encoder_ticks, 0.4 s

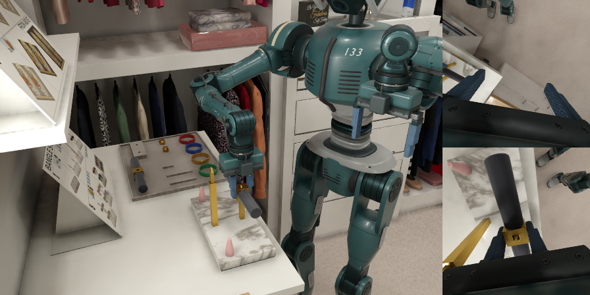R joints 71 20 -82 95 72 -93 4, 440 -38 117, 0 -1 -100, -93 37 0, 36. L joints 117 71 -90 131 -67 103 -117, 308 267 335, 0 0 -100, 0 100 0, 110. Torso joints 508. Base. Camera 1034 617 710, -56 -69 -46, -77 64 -4
2858,2277,1110,3124,2871,995,2098,36,3374,2855,1027,3534,1291,3222,711,110,508,0,0,2048

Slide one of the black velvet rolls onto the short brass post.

2863,2277,1093,3121,2875,1010,2100,0,3373,2855,1026,3534,1290,3222,711,110,509,0,0,2048
